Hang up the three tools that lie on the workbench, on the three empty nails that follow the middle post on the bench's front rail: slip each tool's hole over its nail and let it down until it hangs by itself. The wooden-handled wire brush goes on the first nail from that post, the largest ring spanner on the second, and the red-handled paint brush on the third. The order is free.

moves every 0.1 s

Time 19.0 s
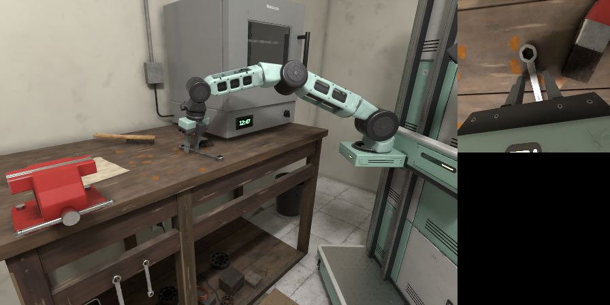C519 R465575475483597514563500578038e557510488

R501499500500499501462
hold
R501499500500500500500
hold
hold
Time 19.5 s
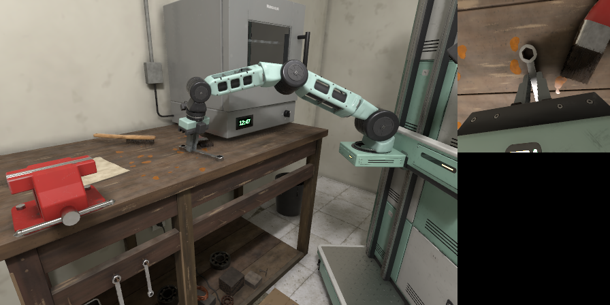C519 R465575475482597514562500578014e558510488

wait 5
R503495500502501503500
R506488501505503506500
R513478502511506511500
R519470502515509515500
R526464501518512517500
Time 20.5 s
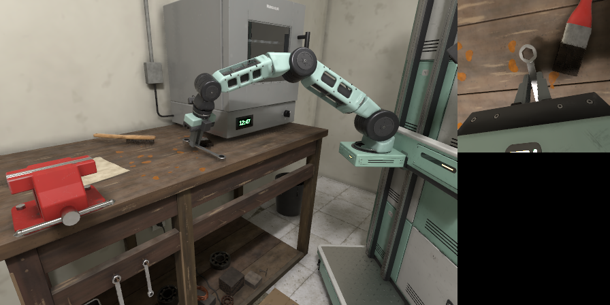C519 R469569476471592528568499573014e565496485

R529462499518513517500
R529462496516512514500
R525464495512510511500
R518471494508506506500
R511480495504503503500
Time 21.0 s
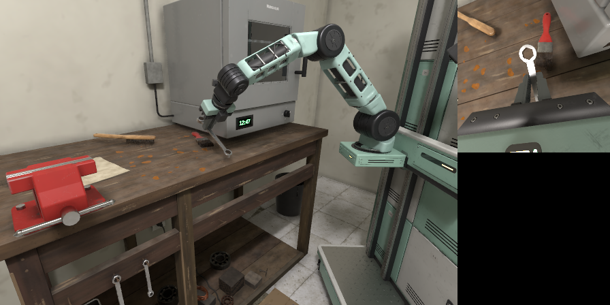C519 R481552475459574554580501560014e580481474

R505489497
R502496499500501500500
R501498499
R501499499
hold
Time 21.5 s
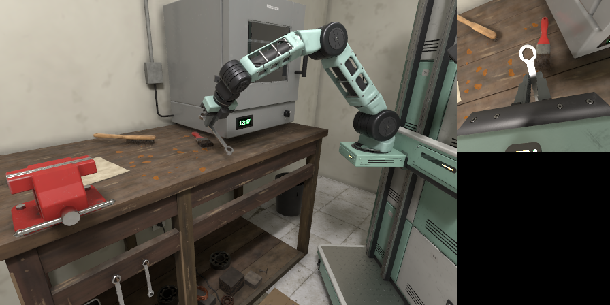C519 R482550474460573555581500559014e581481473

R504498497
R508495491500501500500
R516493482500502499500
R525493471500504499500
R534496463501505499500
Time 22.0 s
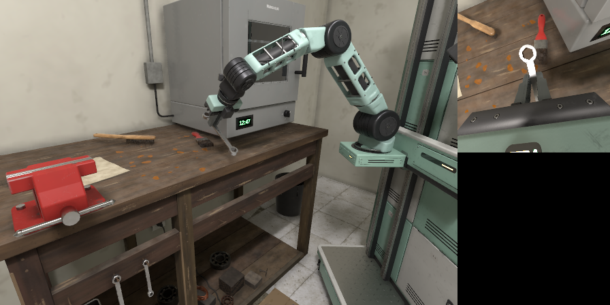C519 R488548468462573556582500557014e584479470

R541501459503506499500
R544508459506507499500e508500478
R546517461508507500500
R545525465511506502500
R543531468513504503500
